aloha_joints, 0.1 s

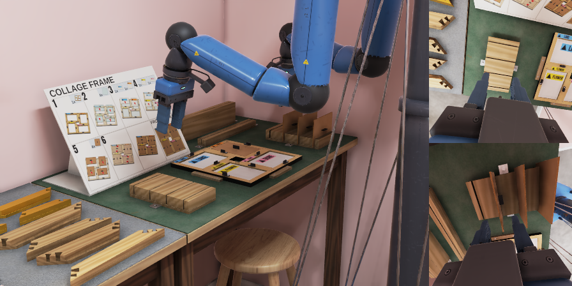R joints 14 1 103 0 -104 76, 428 -305 128, 0 0 -100, -100 1 0, 44. L joints 15 -4 120 3 -105 -15, 425 298 195, 20 0 -98, -1 -100 0, 44. Torso joints 809. Base. Camera -549 1426 614, 57 -77 -30, -81 -59 -1
[0.269, -0.078, 2.101, 0.056, -1.824, -0.257, 0.46, 0.252, 0.018, 1.796, 0.002, -1.817, 1.328, 0.46, 0.809, 0.000, 0.000, 0.000]

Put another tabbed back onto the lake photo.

[0.269, -0.078, 2.101, 0.055, -1.824, -0.257, 0.46, 0.251, 0.017, 1.785, 0.001, -1.806, 1.327, 0.46, 0.809, 0.000, 0.000, 0.000]
